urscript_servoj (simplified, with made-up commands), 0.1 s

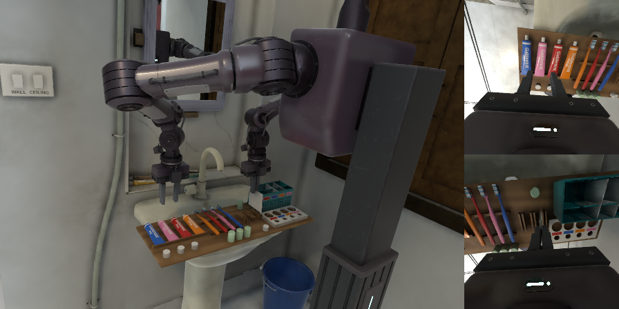R joints 82 16 -118 98 -65 -12 -7, 380 -66 125, 0 -9 -100, -2 -100 9, 3. L joints 66 60 -94 103 -68 -17 -50, 407 279 141, -1 0 -100, 0 -100 0, 36. Torso joints 830. Base. Camera -432 693 623, 75 -58 -31, -58 -81 11
right: servoj([1.4297, 0.2795, -2.0670, 1.7024, -1.1418, -0.2176, -0.1254])
right: rq_move(249)
left: servoj([1.1553, 1.0438, -1.6410, 1.7982, -1.1908, -0.2948, -0.8696])
left: rq_move(172)
set_torso([0.830])
set_base([0.000, 0.000, 0.0000])

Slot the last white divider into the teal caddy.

right: servoj([1.5123, 0.3542, -2.0222, 1.8168, -1.2036, -0.1923, -0.0949])
right: rq_move(255)
left: servoj([1.1555, 1.0438, -1.6409, 1.7991, -1.1915, -0.2955, -0.8685])
set_base([0.000, 0.000, -0.0002])
